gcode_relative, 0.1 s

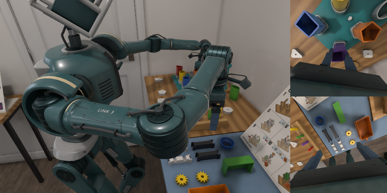R 483 -68 251, 0 0 -100, 0 -100 0, 110. L 536 516 98, -1 0 -100, 65 76 0, 34. Base. Camera 359 -596 660, -15 83 -53, 99 13 -7

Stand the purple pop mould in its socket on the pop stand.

T2 G91 G1 X-0.3 Y0.3 Z-0.6 A-0.2 B-0.1 C0.0 S49.4
